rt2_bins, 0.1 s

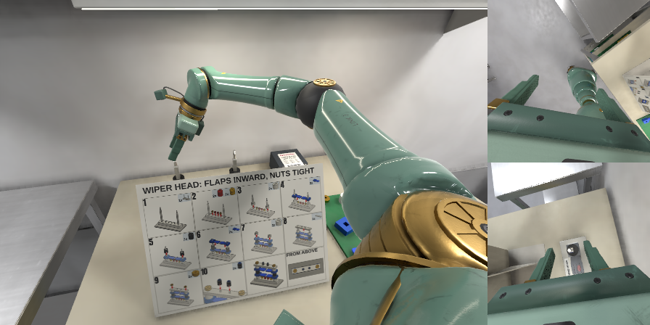R 609 -332 231, 29 41 -86, 81 -59 -1, 56. L 424 304 402, 0 0 -100, 0 -100 0, 110. Base. Head -49 35. Camera 106 -66 566, 54 -61 -58, -75 -66 0

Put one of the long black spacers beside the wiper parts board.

0 128 128 114 128 128 128 125 128 128 128 128 128 128 0 128 128 128 128 128
